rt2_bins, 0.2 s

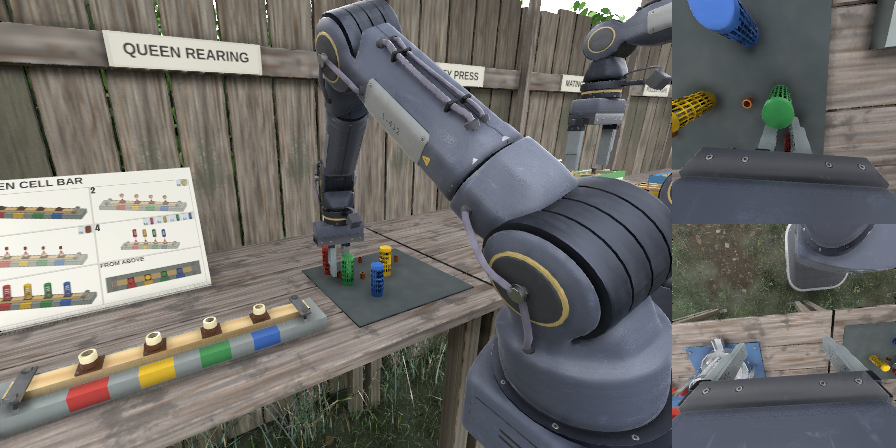R 279 -281 265, 0 0 -100, 0 100 0, 110. L 543 178 20, 0 0 -100, 18 98 0, 17. Base. Camera -71 500 339, 85 -44 -28, -47 -88 -3

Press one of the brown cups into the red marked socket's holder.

0 128 128 128 128 128 128 0 128 128 128 128 128 128 240 128 128 128
